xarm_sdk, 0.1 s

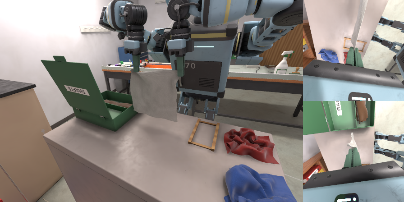R 432 -197 280, 0 -9 -100, -99 -11 1, 2. L 429 9 278, 0 6 -100, -100 1 0, 2. Base. Camera 943 169 420, -78 -45 -44, -48 88 -5
right.set_servo_cartesian([431.5, -196.8, 279.5, 179.6, -5.1, -83.5])
right.set_gripper_position(16)
left.set_servo_cartesian([429.3, 8.7, 278.0, 179.8, 3.3, -90.6])
left.set_gripper_position(15)
base.move(0.0, 0.0, 0.0)

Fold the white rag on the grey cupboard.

right.set_servo_cartesian([441.0, -196.2, 278.5, 179.4, -6.2, -83.9])
right.set_gripper_position(19)
left.set_servo_cartesian([437.8, 9.5, 277.0, 180.0, 3.7, -90.6])
left.set_gripper_position(25)
base.move(0.0, -0.1, 0.0)
